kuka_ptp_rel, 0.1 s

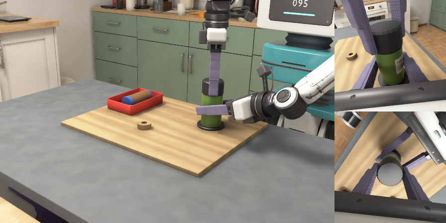R joints 108 22 -104 89 -73 84 -62, 478 -76 128, 0 0 -100, 80 60 0, 59. L joints 97 18 -138 81 -138 -43 43, 478 -88 64, -7 -95 -30, -100 7 0, 57. Torso joints 302. Base. Camera 1311 498 431, -70 -62 -35, -67 74 1

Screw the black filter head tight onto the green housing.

R: PTP_REL {A1 0.83, A2 -0.17, A3 -1.18, A4 0.13, A5 0.81, A6 -0.91, A7 11.66}
R: GRIP(49.0)
L: PTP_REL {A1 -0.21, A2 1.04, A3 0.88, A4 1.78, A5 1.17, A6 2.42, A7 -1.40}
L: GRIP(47.4)
